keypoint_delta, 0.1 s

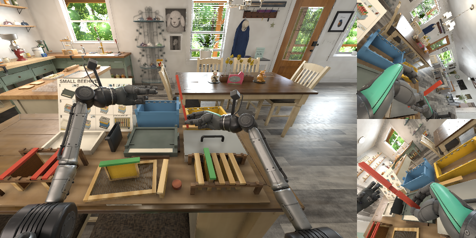R 38 315 486, -98 21 -6, -1 22 97, 9, tips 15 34 124, 23 59 125, 7 57 125, -10 43 56, -22 42 51. L -97 197 515, 100 0 1, 1 -31 -95, 29, tips 15 -25 124, 24 -69 125, 6 -69 125, -10 -40 66, -21 -39 60. Base. Head 0 30. Camera 1421, 0 53 85, 100 0 0

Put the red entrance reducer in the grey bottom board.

R478505498495473512495469494t501513496i499495499m500492496r500500500l501500500 L500500500500501504500499496t500500500i500500500m500500500r500500500l501500500 B500500500
